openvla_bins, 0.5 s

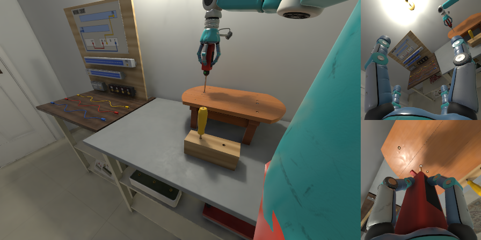R 128 -272 567, 0 86 52, -55 43 -72, 35, tips 0 -24 123, 24 0 122, 0 25 122, -25 0 122. L -511 -126 -200, 36 -43 83, 93 15 -33, 126, tips 0 73 123, 73 0 123, 0 -73 123, -73 0 123. Base. Head -49 31. Camera 366, 0 -85 -52

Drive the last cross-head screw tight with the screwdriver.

127 129 129 129 129 129 41 128 128 128 128 128 128 128 128 128 128 128 128 128 128 128 128 128 128 255 128 128 128 128 128 128 128 128 128 128 128 128 128 128 128 128 128
